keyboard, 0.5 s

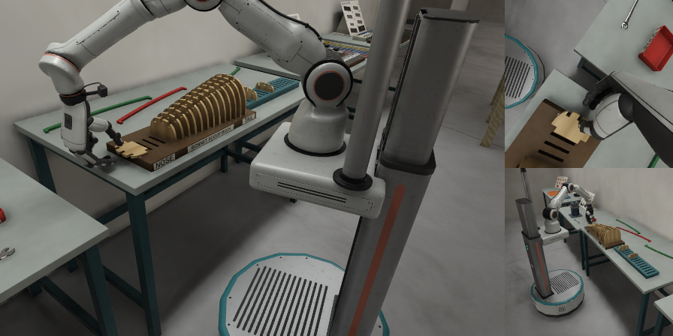R -400 525 941, 39 71 59, -41 71 -58, 37, tips 21 37 176, 33 95 178, 9 96 178, -14 57 94, -31 56 84. Base. Camera 1381, 3 51 86, 100 -6 0

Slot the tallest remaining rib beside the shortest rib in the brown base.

> d12 f11 w14 e1 l1
